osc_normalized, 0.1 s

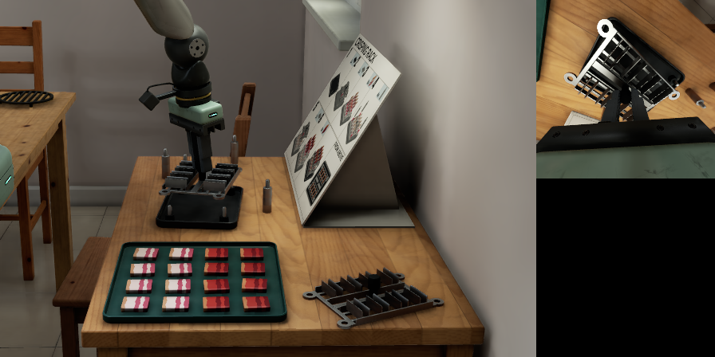R 485 150 98, 11 8 -99, -58 82 0, 17. Base. Camera 518 -1338 564, 6 95 -31, 100 -5 2

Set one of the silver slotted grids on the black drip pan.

[-0.004, 0.019, -0.009, 0.000, 0.000, 0.027, 1.00, 0.000, 0.000, 0.000]
